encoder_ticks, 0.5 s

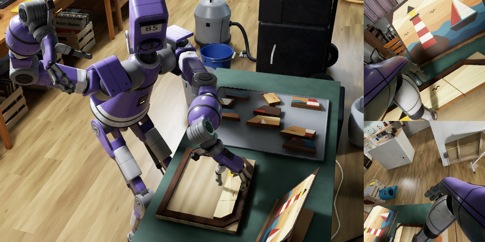R joints 70 123 17 88 118 -96 96, 326 -423 503, 62 53 -57, 40 -85 -35, 96, tips 15 -12 123, 21 106 124, 4 106 125, -13 107 122. L joints 121 -21 -84 33 46 -88 83, 656 -125 60, 2 1 -100, -88 -48 -2, 63, tips 15 -8 125, 24 -86 125, 6 -86 125, -10 -40 66. Torso joints 349. Base. Camera 1373 -984 1151, -60 54 -59, 69 72 -4
2844,3449,2237,3047,3387,957,3141,96,15,-12,123,21,106,124,4,106,125,-13,107,122,3425,1807,1093,2424,2574,1051,2990,63,15,-8,125,24,-86,125,6,-86,125,-10,-40,66,349,0,0,2048

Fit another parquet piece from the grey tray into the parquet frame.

2847,3446,2235,3052,3385,957,3143,96,15,-12,123,21,106,124,4,106,125,-13,107,122,3453,1966,1093,2659,2568,1125,2960,66,15,-6,124,24,-87,125,6,-88,125,-10,-40,66,351,0,0,2048
